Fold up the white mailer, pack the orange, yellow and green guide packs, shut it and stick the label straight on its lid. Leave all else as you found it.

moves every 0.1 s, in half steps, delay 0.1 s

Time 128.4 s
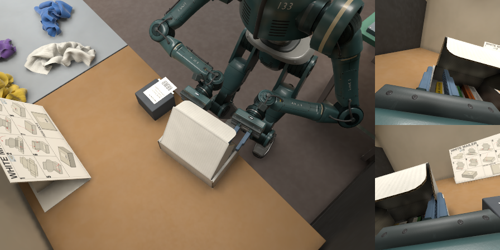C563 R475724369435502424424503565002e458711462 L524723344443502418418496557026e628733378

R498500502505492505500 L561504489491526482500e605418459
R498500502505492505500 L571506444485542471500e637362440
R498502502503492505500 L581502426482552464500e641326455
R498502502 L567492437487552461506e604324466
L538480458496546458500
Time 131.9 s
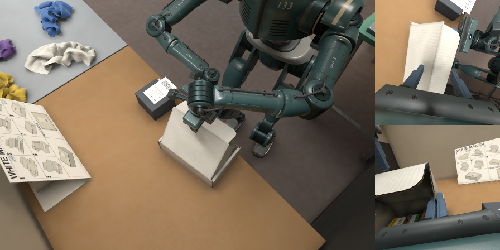C563 R474724369441502420420498559002e455707465 L498703355500598522561483578061e572666349

L494536497498500502500
L495530495490500508500
R500502500500500500520 L495522493483500513494
L495516493481500513500
R503500507 L493516493483500513494
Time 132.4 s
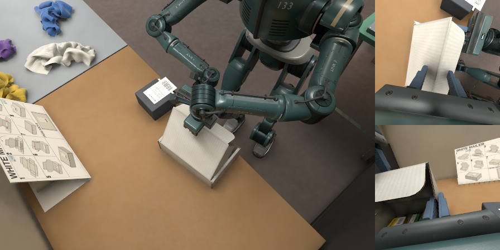C563 R474725369441502420420498559012e455708465 L497710353493599514562493578049e574670347

R519498530 L493512493483500513500
R539498554 L495510493483500513493
R548498568e503518519 L495510493481500513494
R541498567502498502500e498510522 L497510495481500513494
R502500553509486508500e472478554 L497510493481500515495
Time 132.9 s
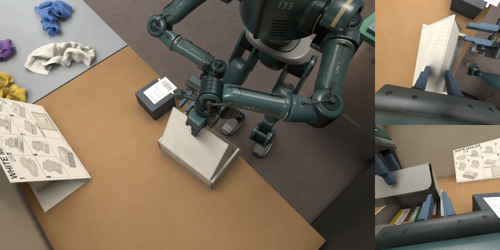C563 R482724381441502419419498559022e456710469 L495712352481598499561513578037e579672345

R459506543517470515500e446436594 L499510496481500515500
R431508544524458523500e437400631 L500512498481500513500
R422508547526454523500e454388648 L500514500483498513490
R425506545527456521500e480398641 L502516500483498513500
R438508539523462519500e499422614 L504518503483500513500
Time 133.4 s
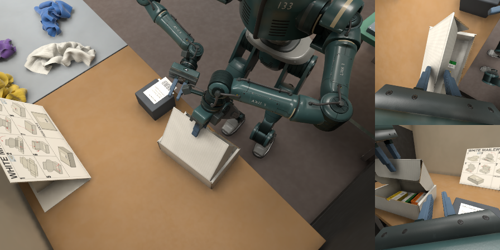C563 R470725394467511406408475529022e445693495 L495713352468593482558534574028e585673343

R463506524514478511500 L505522505481500513500
R486504508 L507528507477500514500
R500502498502498500500 L510538510474500518500
L514546513472500519500
L516550515472498521500e516532501
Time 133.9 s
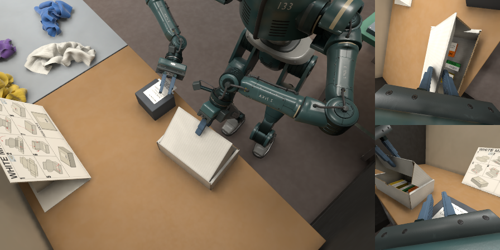C563 R463726398480517404407467514022e445682510 L497719354454581464551557564024e590677342

L514550515474498520508
L513538517491498504500
L513524517510498490514
L515512519525498476500
L515506519534498470516
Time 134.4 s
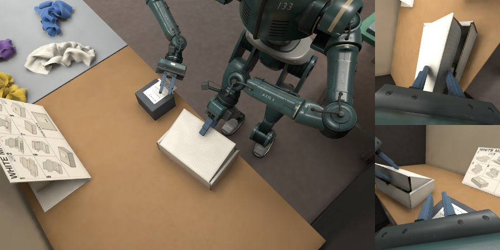C563 R463726398480517404407467514022e445682510 L501728359451576457547564560045e592683342

L513506519538498468500
L513508519538500470512
L513514519533500476500
L511522516528500481500
L508532512519500485500
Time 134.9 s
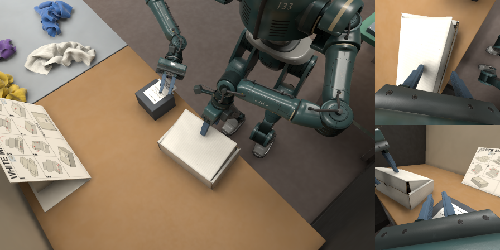C563 R463726398480517404407467514022e445682510 L504730363473595484559529575066e589681343

L505536505512500488500
L504536503510500492500
L502530502
L502518500
L502508500
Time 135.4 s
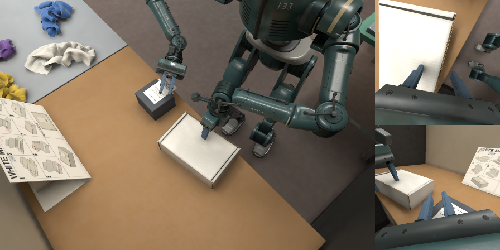C563 R463726398480517404407467514022e445682510 L505737364480598492561518577066e587685344

hold
hold
R500498500 L502504500e498492500
R500488500e500488502 L502494500e498482500
R498472500e500474502 L502476500e500470500
R500458500e502462502 L500458500e500462500
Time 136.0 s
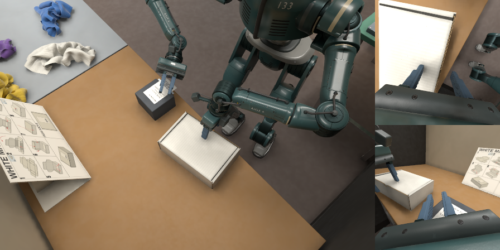C563 R463725398480517404407467514022e445681510 L505737365481598492561518577066e587683344

R500446500e501452504 L500444500e498452500
R500450500e500452502 L500448500e498452500
R498454500e500456500 L498454500e498456500
R500462500e500462500 L500462500e500462500
R500464500e500464500 L500462500e500462500
